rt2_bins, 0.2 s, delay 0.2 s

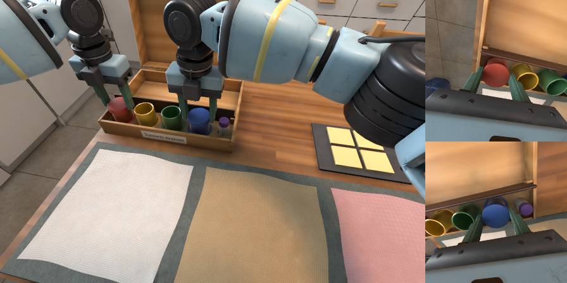R 593 34 80, 1 0 -100, -20 -98 0, 56. L 640 244 80, 0 0 -100, -20 -98 0, 55. Base. Head 0 50. Camera 234 0 406, 64 0 -76, 0 -100 0

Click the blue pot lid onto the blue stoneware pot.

0 128 128 125 128 128 128 147 128 128 128 128 128 128 148 128 128 128 128 128
